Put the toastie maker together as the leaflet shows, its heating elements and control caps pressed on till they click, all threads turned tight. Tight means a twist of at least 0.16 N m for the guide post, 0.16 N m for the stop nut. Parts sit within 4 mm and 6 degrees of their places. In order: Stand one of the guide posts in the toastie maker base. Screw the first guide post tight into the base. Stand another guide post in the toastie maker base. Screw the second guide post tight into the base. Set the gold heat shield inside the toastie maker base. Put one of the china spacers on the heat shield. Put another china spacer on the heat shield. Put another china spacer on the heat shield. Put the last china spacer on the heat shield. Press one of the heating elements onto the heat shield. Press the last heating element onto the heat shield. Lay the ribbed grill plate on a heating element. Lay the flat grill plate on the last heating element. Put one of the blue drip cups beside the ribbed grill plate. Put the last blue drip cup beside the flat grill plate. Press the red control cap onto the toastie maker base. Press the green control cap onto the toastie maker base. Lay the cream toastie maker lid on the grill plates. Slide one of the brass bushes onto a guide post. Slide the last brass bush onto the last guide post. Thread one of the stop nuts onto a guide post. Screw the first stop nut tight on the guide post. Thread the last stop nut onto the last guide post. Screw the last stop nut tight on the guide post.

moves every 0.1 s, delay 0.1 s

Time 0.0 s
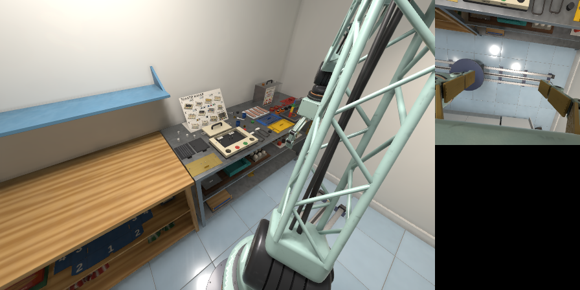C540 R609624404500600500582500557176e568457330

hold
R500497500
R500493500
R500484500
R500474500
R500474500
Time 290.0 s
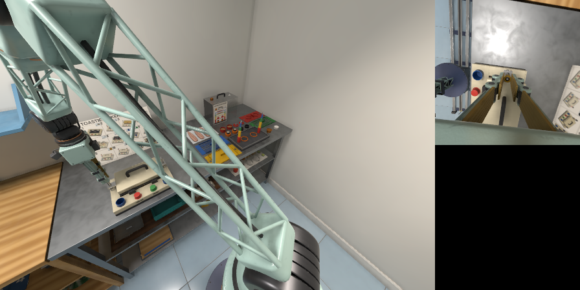C540 R355650363500600500444500583021e433487322

R500516500
R500516500
R500515500
R500511500
R500507500
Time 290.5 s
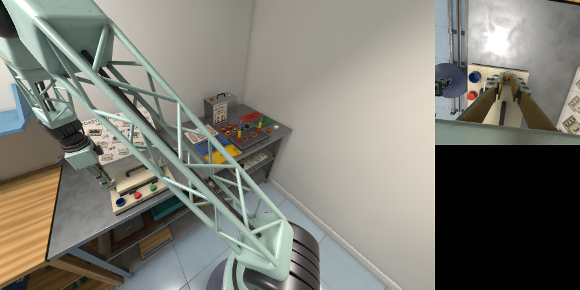C540 R355658363500600500444500583021e429491323

hold
R500501500
hold
hold
R500500500500500500510
R500500500500500500509
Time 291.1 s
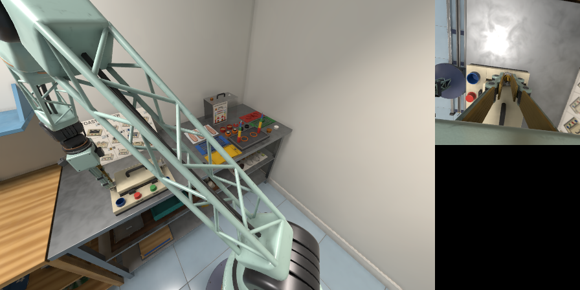C540 R355659363500600500444500583021e429492324

hold
hold
hold
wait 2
R500496500
R500491500
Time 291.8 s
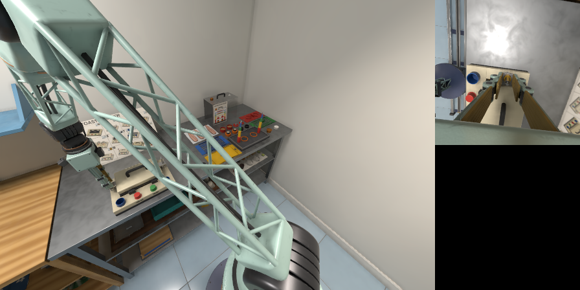C540 R355659363500600500444500583030e429492324

R500480500
R501470501500500500510
R505464505
R510467512
R521478524
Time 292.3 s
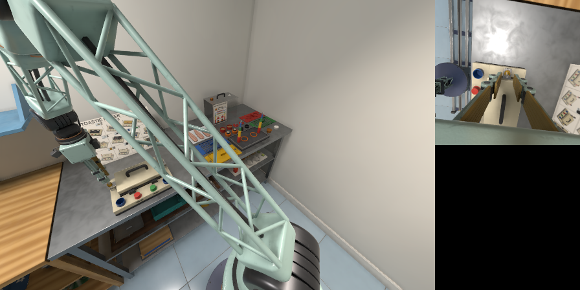C540 R356646364499600500444499583040e434486321

R531488535
R538496543
R541499546
R542500546
R541501547
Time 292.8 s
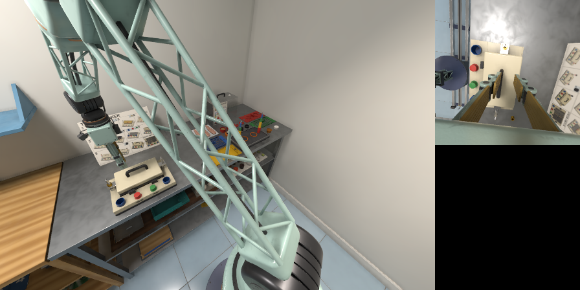C540 R374641384499600499444500583040e446481330

R541501546
R541501546
R542502546
R541505546
R541513546
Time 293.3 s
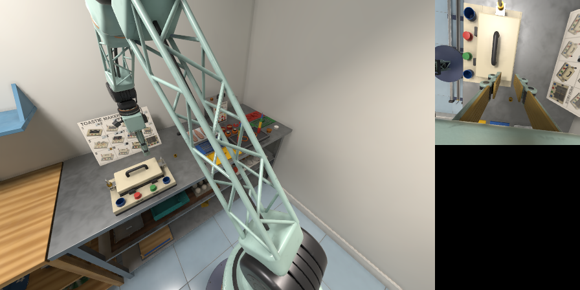C540 R398642411499600499444500583040e460481346

R541520546
R540528547
R538533544
R532536536
R524537527
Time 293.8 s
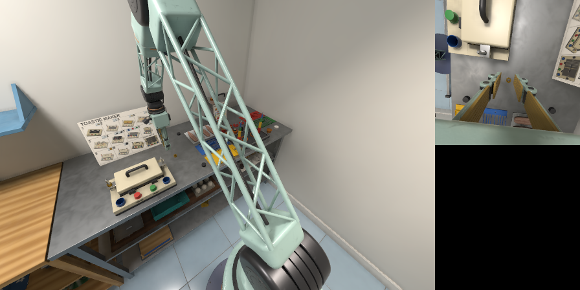C540 R418657433499600498444501583040e467490364

R513536515
R505535506
R500529501
R499522499
R499513499
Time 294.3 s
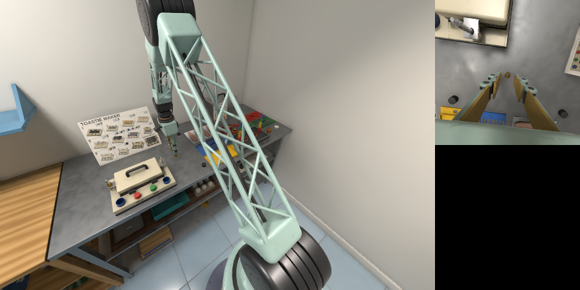C540 R422672438500600499444501583040e466498372

R499506500
R500502500
hold
hold
hold
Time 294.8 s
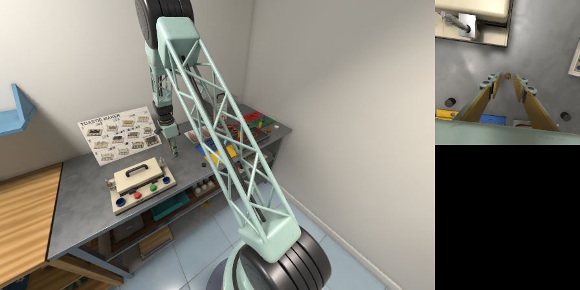C540 R422674437500600500444500583040e464500373

hold
R499502500500500500496
R499505500
R500509500
R500512500
R500511500
R500507500
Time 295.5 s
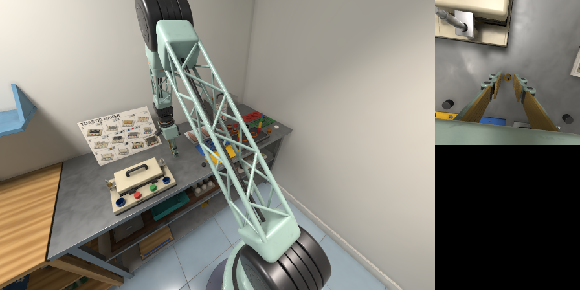C540 R422678437500600500444500583036e463502375

hold
R500501500
R500501500500500500482
hold
hold
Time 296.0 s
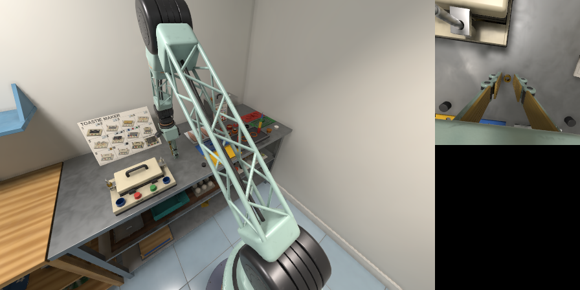C540 R422680437500600500444500583036e463503375

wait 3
R500500500500500500496
hold
hold
R500497500
R500492500
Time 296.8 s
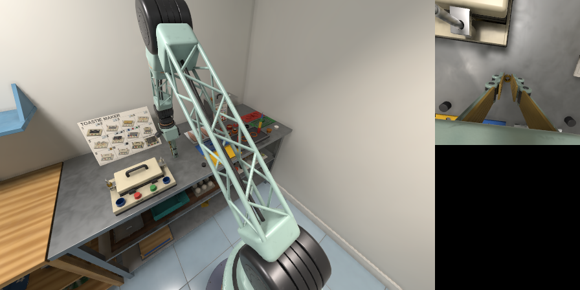C540 R422680437500600500444500583021e463503375

R500480500
R500469500
R500460500
R500457500
R499455498
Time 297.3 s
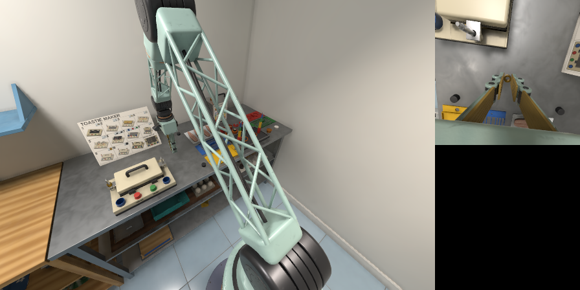C540 R422663437500600501444499583021e467493368

R498455492
R495460479
R492466465
R489477453
R488486445
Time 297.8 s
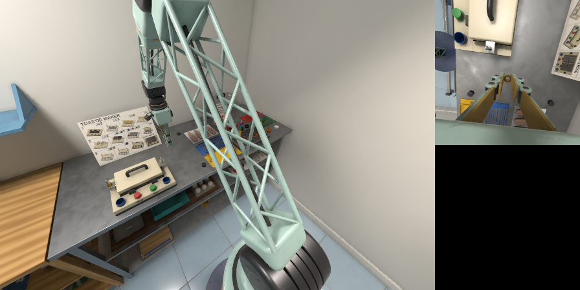C540 R419644427499600501444499583021e471482357

R488494445
R489496451
R492501467
R496506482
R498509493
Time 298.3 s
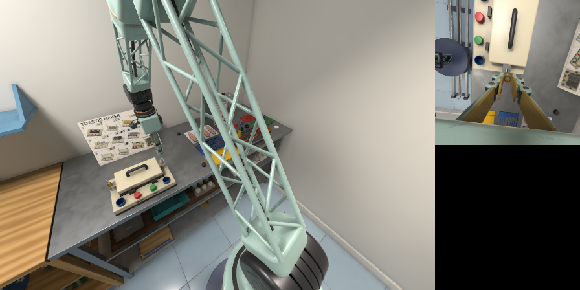C540 R414642404500600502444499583021e469473341

R499508498
hold
hold
hold
R500501500
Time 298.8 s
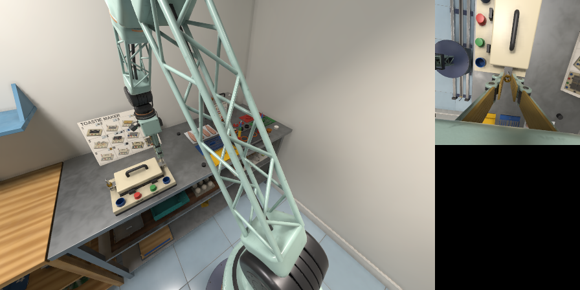C540 R414644403500600500444500583021e468474342

hold
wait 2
R500501500
R501503500
R501505500
R500506500
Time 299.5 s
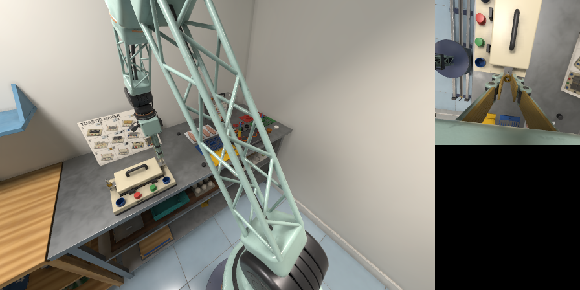C540 R414645403500600500444500583021e467474342

R500506500
R500506500
R500506500
R499507500
R500508500
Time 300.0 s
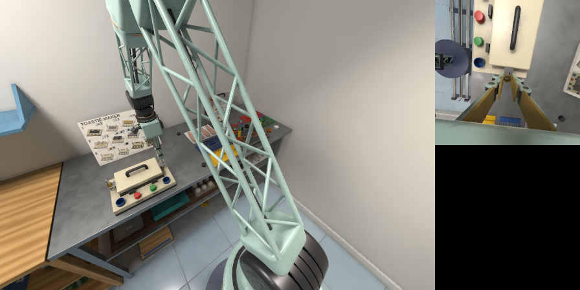C540 R414648403500600500444500583021e466476344

R500510500
R500513500
R500516500
R500517500
R500515500
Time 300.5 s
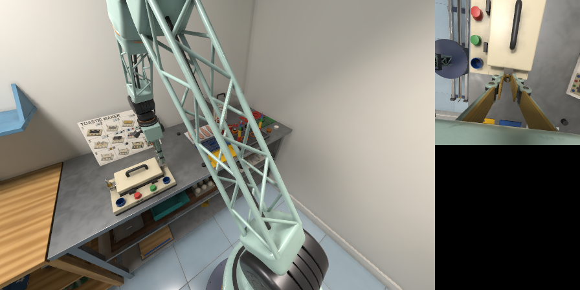C540 R414655403500600500444500583021e464479346

R500511499
R500507500
hold
hold
R500500500500500500510
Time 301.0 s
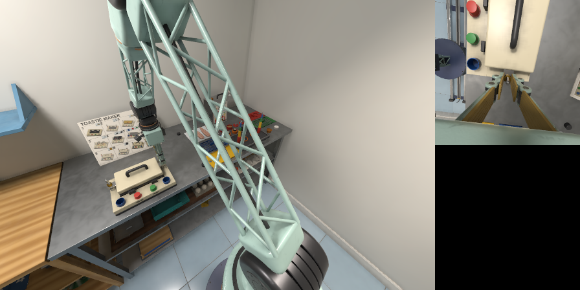C540 R414659403500600500444500583021e462482349

R500500500500500500509
hold
hold
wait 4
R500496500
R500490500
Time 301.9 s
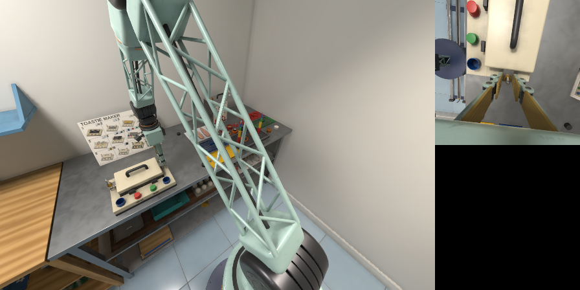C540 R414659403500600500444500583030e462481349

R500478500
R502469500500500500518
R509464501500498500500
R519467504500495500500
R536479508500491500500
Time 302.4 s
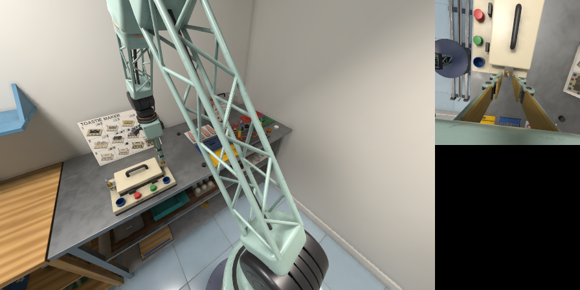C540 R415647403500600501443499582038e467475343

R551490511499488500500
R560498513499486499500
R562500514500485499500
R563501514500484499500
R563502514500485498500
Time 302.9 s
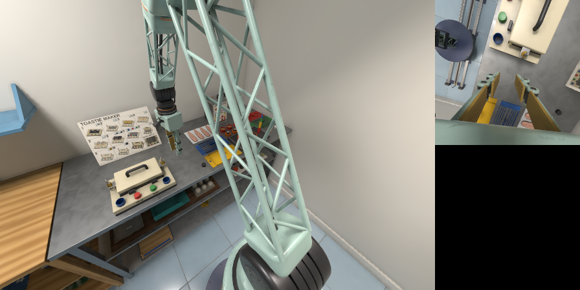C540 R441641408498600500426499568048e484468343

R562508513500485498500
R558515512501486498500
R545525510501489498500
R530532506500493497500
R514536503
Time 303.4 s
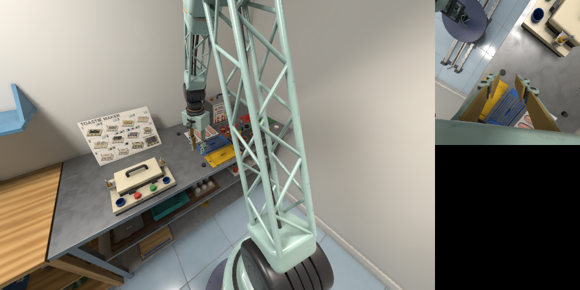C540 R471647415497600500412498547048e499467350

R505538501
R500538500501500498500
R500536500
R500531500
R500523500
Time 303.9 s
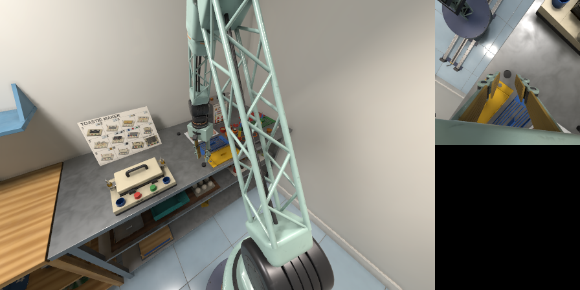C540 R475667415500600499410500544048e495478364

R500514500
R500507500
hold
R500500500
hold
hold
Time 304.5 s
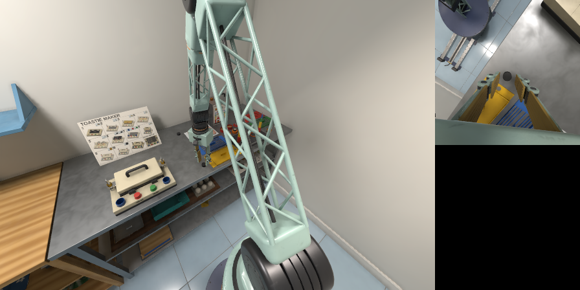C540 R475674415500600500410500544048e493482369

hold
R500502500500500500496
R500505500
R500511500
R501514500
R501512501
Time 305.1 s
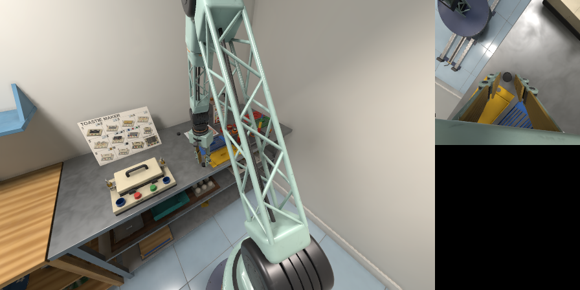C540 R475678415500600500410500544044e492485372

R500507501
R500503500
hold
hold
R500499500500499500480
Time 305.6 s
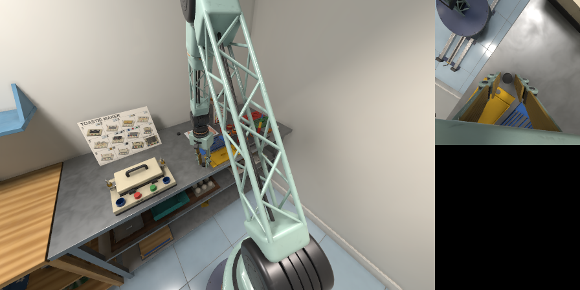C540 R475680416500600500410500544044e492486373

hold
hold
hold
hold
hold
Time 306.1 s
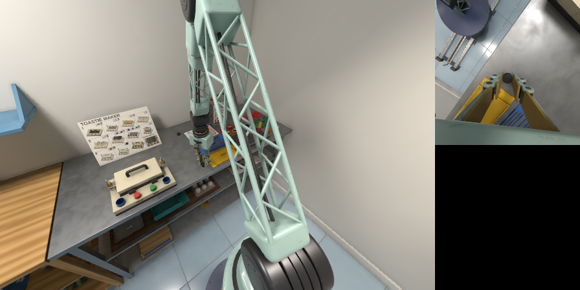C540 R475679416500600500410500543029e492486373

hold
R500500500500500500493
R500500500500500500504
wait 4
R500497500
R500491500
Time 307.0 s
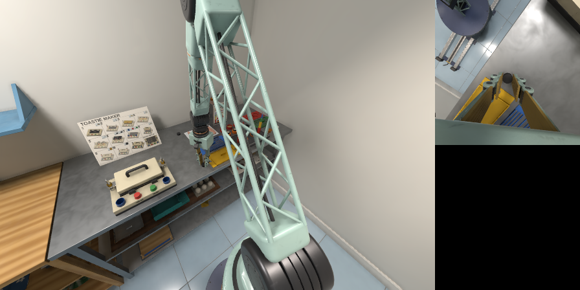C540 R475679416500600500410500543029e492486373

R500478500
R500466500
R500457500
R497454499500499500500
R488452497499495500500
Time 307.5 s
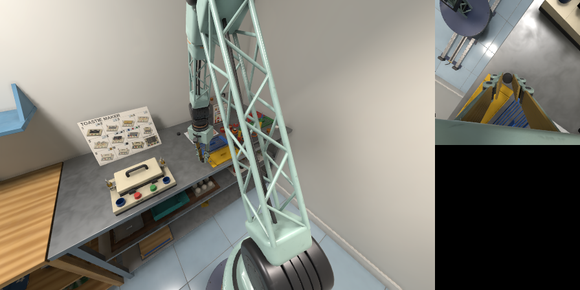C540 R475664416500600501410500543030e497474360

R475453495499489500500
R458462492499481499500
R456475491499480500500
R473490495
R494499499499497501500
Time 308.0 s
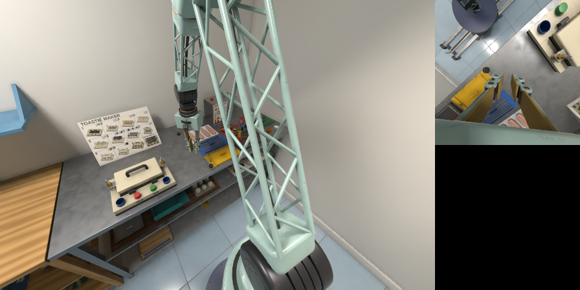C540 R461645413501600501402500522023e493467347

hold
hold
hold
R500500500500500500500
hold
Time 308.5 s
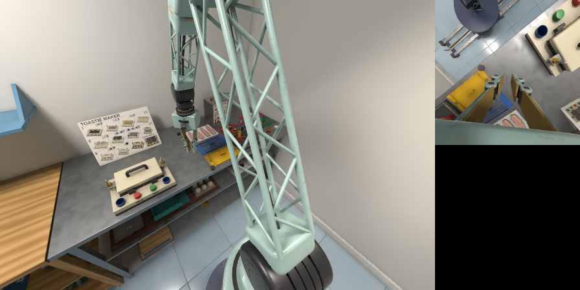C540 R459645412500600500402500519023e492467347

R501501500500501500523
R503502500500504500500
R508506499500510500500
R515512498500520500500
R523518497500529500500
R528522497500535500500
